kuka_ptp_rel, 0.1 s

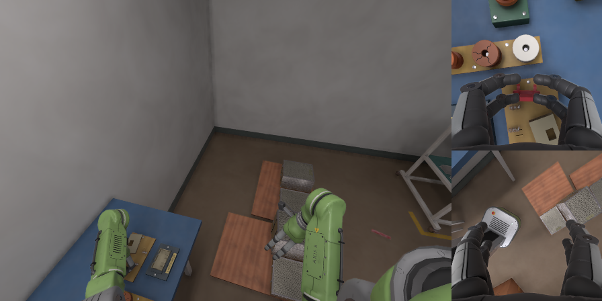R joints 26 -40 63 95 130 153 155, 367 -277 1012, 14 17 -97, 52 -85 -7, 126, tips 18 -74 147, 18 74 147, -18 74 147, -18 -74 147. L joints 14 -5 59 26 125 115 4, 426 355 848, -31 21 -93, 56 83 0, 17, tips 18 17 130, 18 -17 130, -18 -18 132, -18 18 131. Torso joints 827. Base. Camera 116 -15 1682, 74 -14 -65, -19 -98 0

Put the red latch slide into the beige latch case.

L: PTP_REL {A1 -1.19, A2 -1.90, A3 1.83, A4 0.77, A5 -0.41, A6 -0.34, A7 -2.74}
L: GRIP(17.7)
